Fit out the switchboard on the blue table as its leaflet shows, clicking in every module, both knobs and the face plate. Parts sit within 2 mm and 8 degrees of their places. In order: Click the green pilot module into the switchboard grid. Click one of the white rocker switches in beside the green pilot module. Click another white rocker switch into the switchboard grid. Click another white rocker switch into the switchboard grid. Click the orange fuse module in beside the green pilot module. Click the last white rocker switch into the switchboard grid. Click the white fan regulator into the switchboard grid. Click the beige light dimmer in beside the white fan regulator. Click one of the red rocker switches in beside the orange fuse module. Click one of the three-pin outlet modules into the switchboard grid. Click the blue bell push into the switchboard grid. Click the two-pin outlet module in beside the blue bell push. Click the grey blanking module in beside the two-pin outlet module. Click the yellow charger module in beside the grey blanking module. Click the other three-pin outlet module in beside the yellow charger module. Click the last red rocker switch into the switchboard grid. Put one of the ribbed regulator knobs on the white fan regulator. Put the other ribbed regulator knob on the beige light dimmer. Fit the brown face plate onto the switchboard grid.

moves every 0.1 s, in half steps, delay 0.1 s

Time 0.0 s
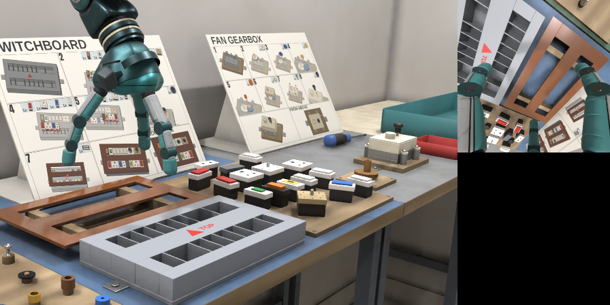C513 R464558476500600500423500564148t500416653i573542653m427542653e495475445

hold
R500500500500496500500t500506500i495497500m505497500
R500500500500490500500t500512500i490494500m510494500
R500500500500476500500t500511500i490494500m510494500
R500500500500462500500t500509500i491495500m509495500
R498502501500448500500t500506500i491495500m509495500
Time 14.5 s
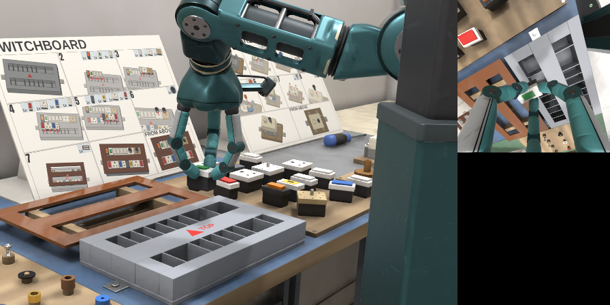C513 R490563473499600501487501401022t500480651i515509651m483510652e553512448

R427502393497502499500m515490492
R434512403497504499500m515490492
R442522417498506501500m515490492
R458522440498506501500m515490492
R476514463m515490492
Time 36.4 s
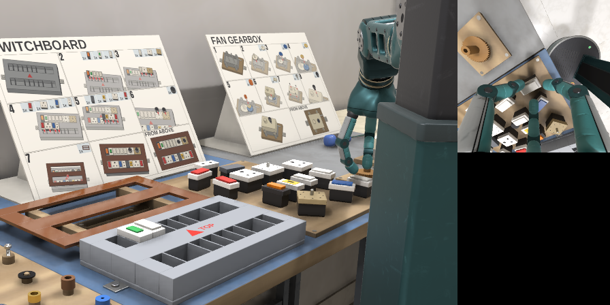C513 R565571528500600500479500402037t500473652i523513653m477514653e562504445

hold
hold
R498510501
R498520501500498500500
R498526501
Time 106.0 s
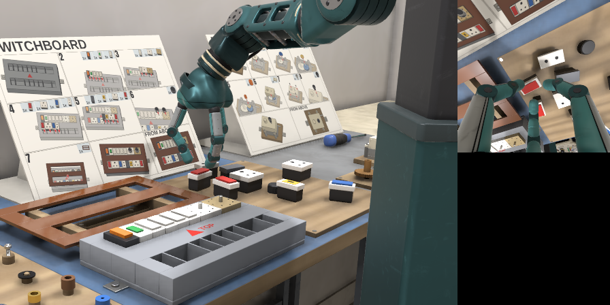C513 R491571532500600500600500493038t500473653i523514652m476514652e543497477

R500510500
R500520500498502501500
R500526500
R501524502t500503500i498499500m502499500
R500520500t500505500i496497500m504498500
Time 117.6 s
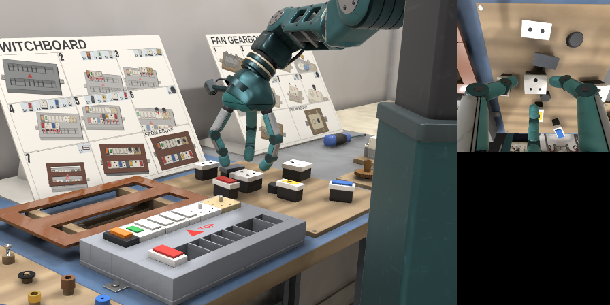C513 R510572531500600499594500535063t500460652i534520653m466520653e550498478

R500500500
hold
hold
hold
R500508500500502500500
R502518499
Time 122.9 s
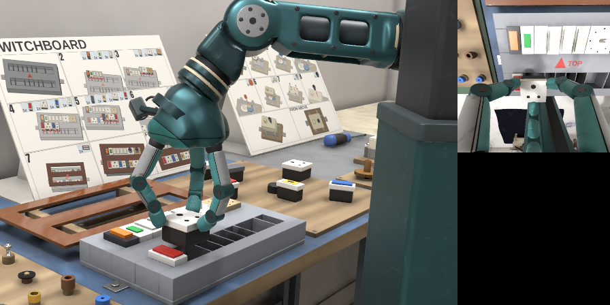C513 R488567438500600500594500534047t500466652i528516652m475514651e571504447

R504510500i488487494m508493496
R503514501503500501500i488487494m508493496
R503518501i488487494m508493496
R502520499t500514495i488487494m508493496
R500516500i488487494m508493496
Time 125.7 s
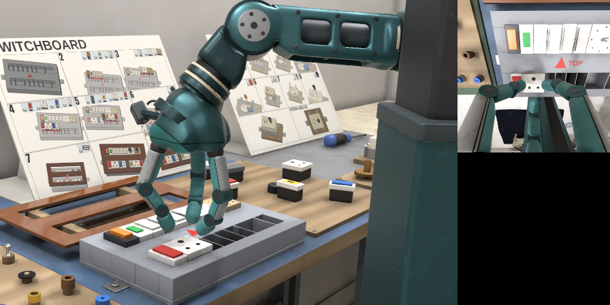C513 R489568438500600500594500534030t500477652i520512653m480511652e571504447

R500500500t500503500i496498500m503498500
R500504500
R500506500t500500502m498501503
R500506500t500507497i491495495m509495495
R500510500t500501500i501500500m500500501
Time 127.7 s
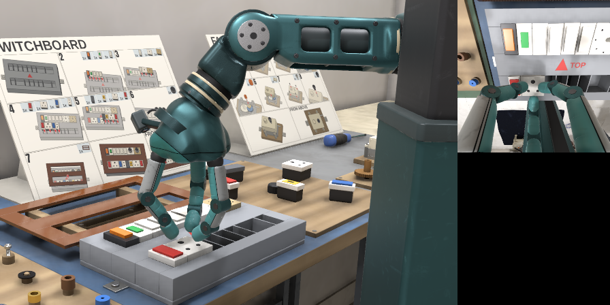C513 R489568440499600500595500532030t500476652i520511652m480511652e572504447

R522484554499524498500
R531500583499536498500
R539500603502546499500
R552500617502556499500
R562500624502562499500
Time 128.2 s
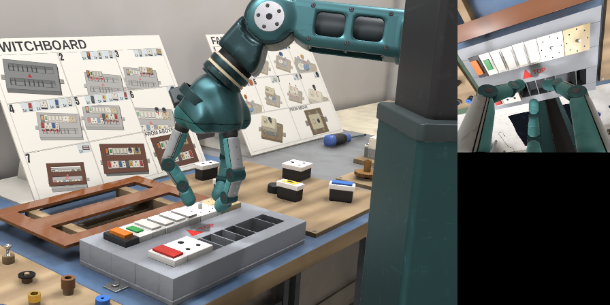C513 R496566458500600500600500504036t500473653i522513653m477513652e577503444

R570500628502568499500
R582500629504572498500
R592500627504574498500
R603500621504574498500
R611500611502572499500
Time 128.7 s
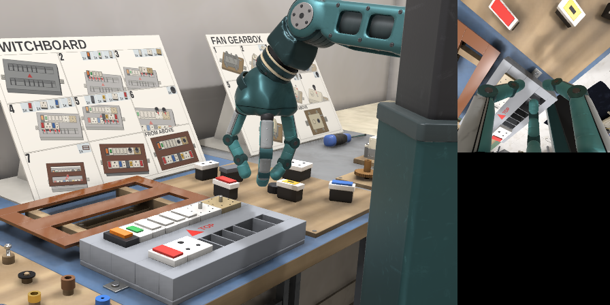C513 R517565490500600499584500445036t500473653i523513653m477513652e576502432

R614500598502570499500
R610500587503564496500
R606504578503560496500
R593518564503550496500
R579530553501540497500
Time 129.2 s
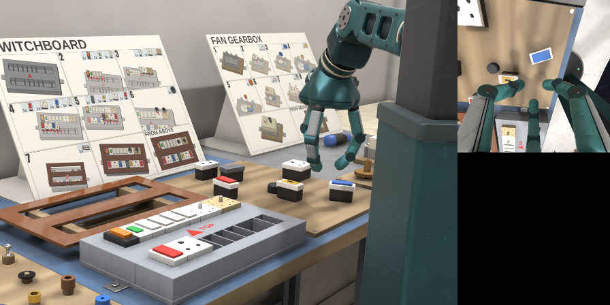C513 R545566513499600500540500408036t500473653i523513653m477513652e565503431

R555528536501526497500
R533518522501514497500
R514508511501506497500
hold
R500500500502500499500
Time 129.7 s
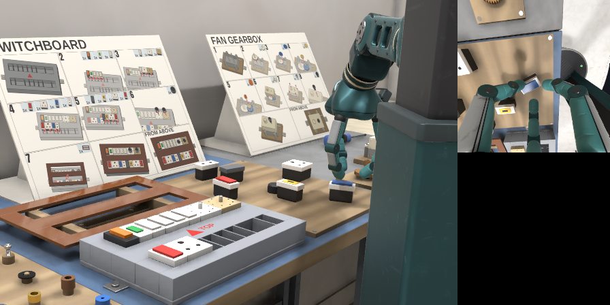C513 R555571520500600500524500403036t500473653i523513653m477513652e562504437

hold
hold
hold
R500512500
R500522500
R500528500
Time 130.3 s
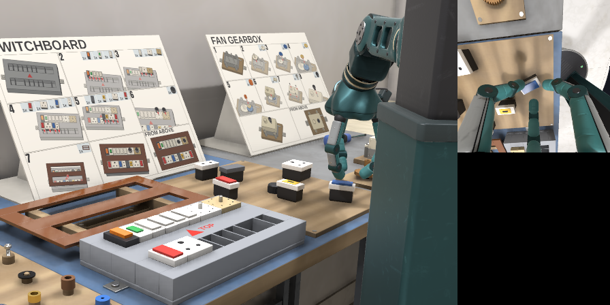C513 R555572520500600500524500403036t500473653i523513653m477513652e562504437

R501526502t500504500i497498500m502499500
R501522502t500506500i495497500m504498500
R501514502t500506500m504498500
Rt500505500i495497500m504497500
Rm502499500
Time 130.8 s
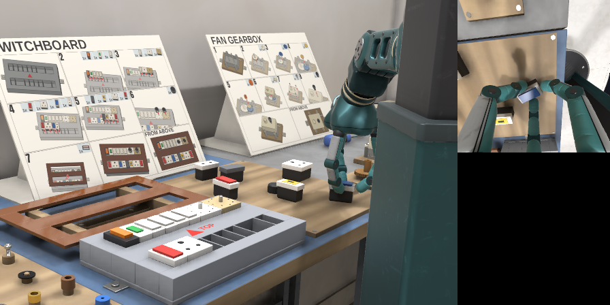C513 R555578520500600500524500403028t500479653i519511653m480512653e562504438

Rt500505498i494496497m506496497
Rt500509495i488493493m512493493
Rt500510495i488493493m513492493
Rt500508496i491495495m510494495
R500498500m510494495
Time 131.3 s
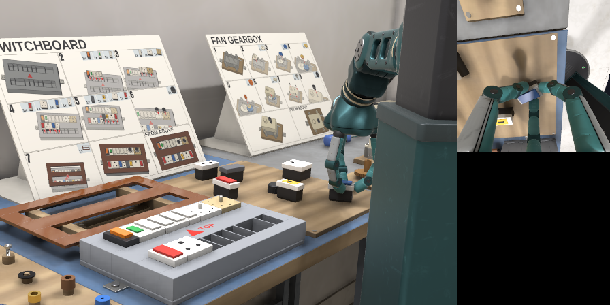C513 R555578520500600500524500403022t500481652i515509652m482510652e562504438

R500486500
R500472500
R498450501
R496436497500498500500
R487440491500488500500
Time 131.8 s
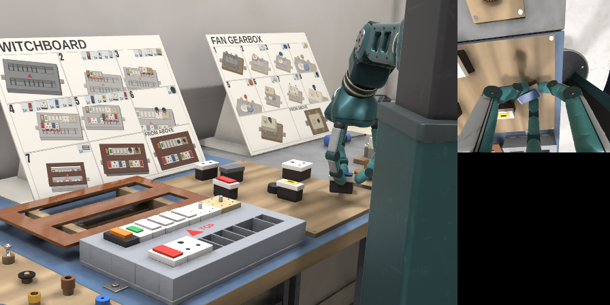C513 R555572520500600500524500403022t500481652i515509652m482511652e562504437

R474456479498476501500t500510496i490494495m512492494
R455478466498456501500t500511495i488493494m513491493
R438492454500440500500m513491493
R423500442500424500500t500512494i487493493m515490492
R415500434498416501500m515490492
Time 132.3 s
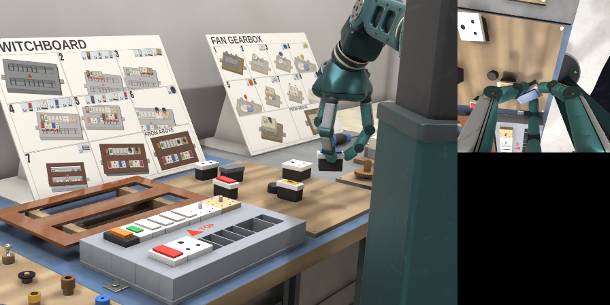C513 R546563513500600500551500414022t500481652i515509651m482510652e564503432

R412502427498408501500m515490492
R412500423498404501500m515490492
R410500414498400501500m515490492
R412500409498398501500m515490492
R416502403497398504500m515490492
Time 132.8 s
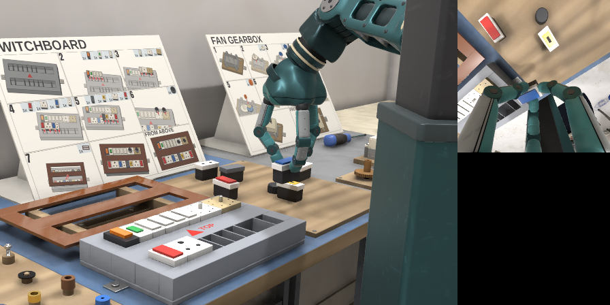C513 R522563492502600501599499487021t500481652i515509651m482510652e571503432

R420500399496398502500m515490492
R426500398496398502500m515490492
R433500397496400502500m515489492
R438500399496404502500m515489492
R444502403498408501500m515489492
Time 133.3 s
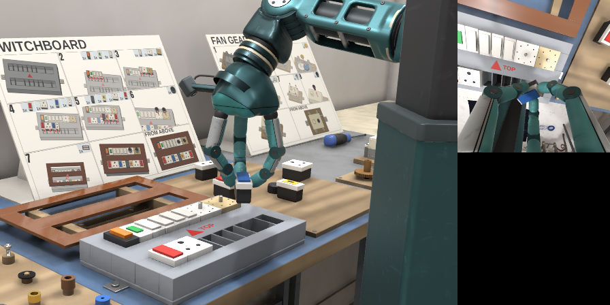C513 R504563469501600501578499563021t500481652i515509651m482510652e571504440

R454514413497420499500m514489492
R463524427497434499500m514489492
R473522449496454500500m514489492
R483516468496470502500m514489492
R493508486m514489492
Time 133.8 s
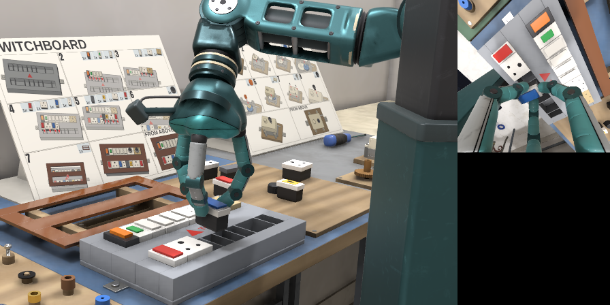C513 R493566448500600501524499597021t500481652i515509651m482510652e561505447

Rm514489492
Rm514489492
Rm514489492
Rm514489492
Ri488493494m514488492
Rm514488492
Rm514488492
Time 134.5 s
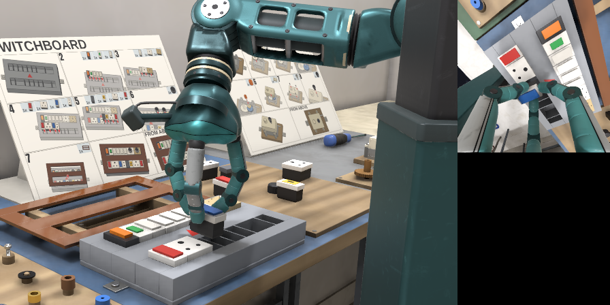C513 R492567447500600500518500598021t500481652i515509651m482510652e559504447

Rm514488492
Rm514488492
R500500500499498498500m514488492
R498506501498496496500m514488492
R496510502497494495500m514488492
R498516501m514488492
R500518500i488494494m514488492
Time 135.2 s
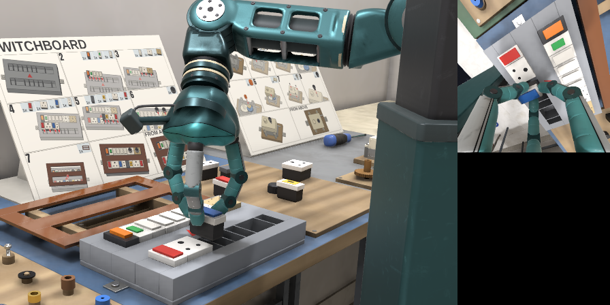C513 R492569447502600499515501599021t500481652i515509651m482510652e557504448

R502520499t499512494m514488491
R500516500t499512494i488494494m514488491
R500512500t499512494i488494494m514488491
R500510500t499512494i488494494m514488492
Rt499512494i488494494m514488491
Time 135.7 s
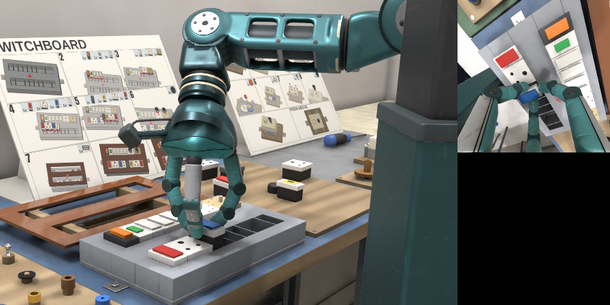C513 R492572447503600499515501599021t500481652i515509651m482510651e556504448

Rt499512494i488494494m514488491
Rt499512494m514487491
Rt499512495m514488492
Rt499509496i491495496m511490494
Rt500503499i497498499m504497499
Rt500499500i501500500m499500500
Rt500499500
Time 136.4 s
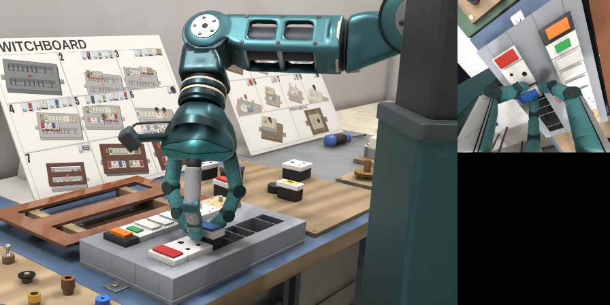C513 R492573447502600499515501599022t500481652i515509652m482510652e556504448

Rt500498500i501501500m499501500
R500502500t500498500i502501500m498501500
R500502500t500498500i503501500
Rt500498500
Rt500497500
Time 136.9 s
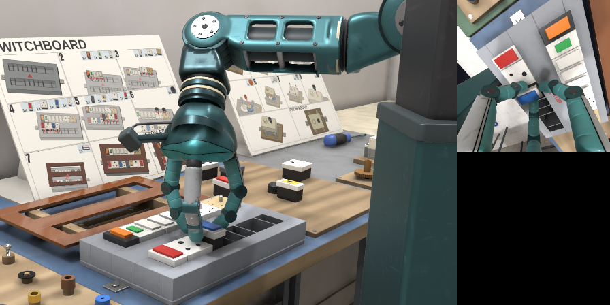C513 R492573447503600499515501599028t500478652i518510652m479512652e556504448

Rm501499500
R500498500
R500484500
R500470500t500500501i499499501m501500501
R502470499501500502500t500503501i497498501m503498501
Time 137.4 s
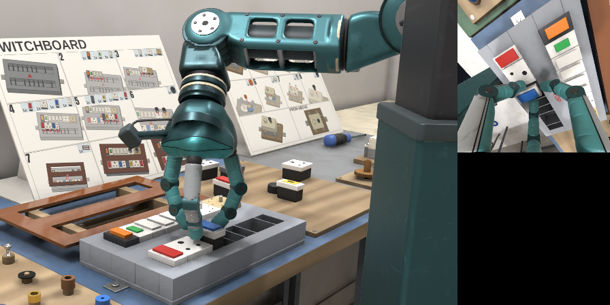C513 R492571447502600499515501599030t500476652i519511652m480512652e556504448

R505480496504500505500
R506490495t500505500i495497500m505497500
R506496495t500505500i495497500m505497500
R507498497t500505500i495497500m505497500
R505500496t500505500i495497500m505497500
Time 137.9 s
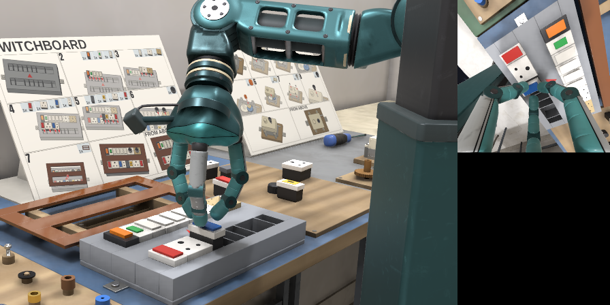C513 R493568446500600501515499599017t500482652i513508653m485508653e559504447

R505502496t500505500i495497499m505497499
R503504496t500505500i495497499m505497499
R504504498t500505500i495497500m505497500
R502506499t500505500i496498500
R502510499t500505500i497498500m504497500
